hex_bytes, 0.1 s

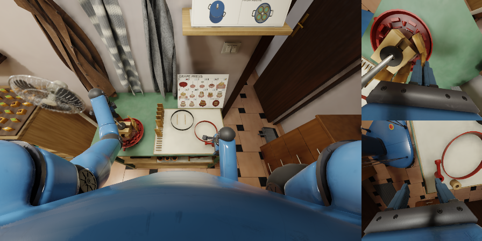R 219 760 225, 0 100 0, 3 0 100, 67. L -472 744 458, 0 100 0, -57 0 82, 8. Base. Head 0 61. Camera 936, 0 87 49, 100 0 0

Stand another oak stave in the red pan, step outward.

8008008008008008004A78027FB818800800800FFF800800800800800
